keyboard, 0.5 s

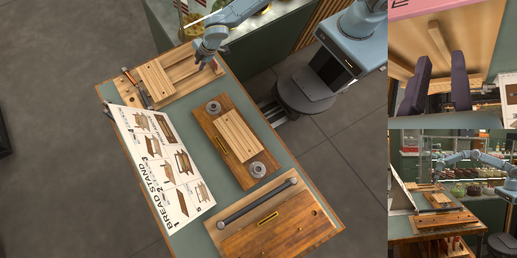R -10 797 549, -30 94 -16, 49 1 -87, 24. Base. Camera 853, -5 95 32, 100 5 0

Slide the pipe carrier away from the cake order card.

> a2 f1 w1
